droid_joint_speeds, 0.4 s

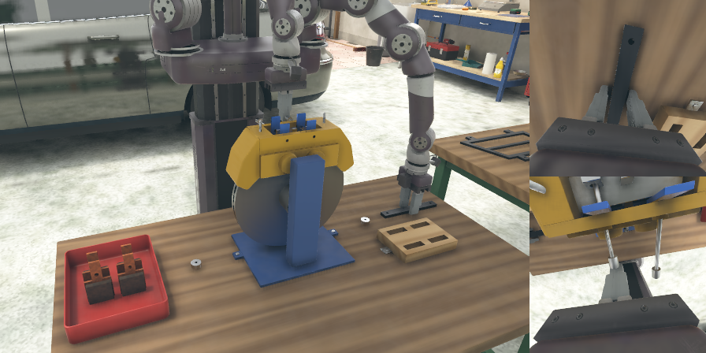R joints -48 10 45 106 1 19 -134, 258 35 1024, 0 0 -100, 1 -100 0, 0. L joints 40 80 36 52 1 11 -131, 344 430 714, 1 0 -100, 100 0 1, 36. Torso joints 848. Base. Camera 1196 -398 1377, -82 33 -46, 37 93 1

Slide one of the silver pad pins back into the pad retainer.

[0.13, 0.11, -0.06, -0.14, 0.00, 0.09, -0.13, 1.00, 0.00, 0.00, 0.00, 0.00, 0.01, 0.00, -0.01, 0.62, 0.000, 0.000, 0.000, 0.000]
